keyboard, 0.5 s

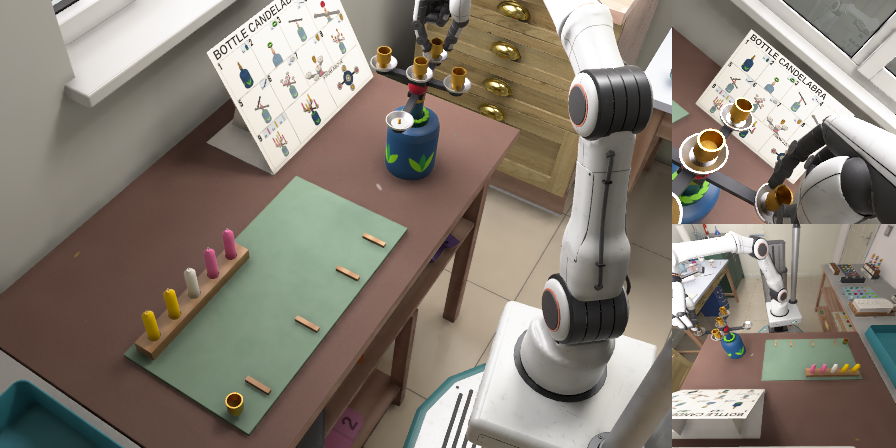R 219 904 1303, -1 100 -1, -89 0 46, 4, tips 9 48 177, 34 84 178, 9 63 98, -13 58 88, -30 58 79. Camera 1934, 1 75 66, 100 -1 0

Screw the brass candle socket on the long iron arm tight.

> x4 thumb 6 0 -3 index -5 1 -1 ring 0 -1 1 little 1 1 2
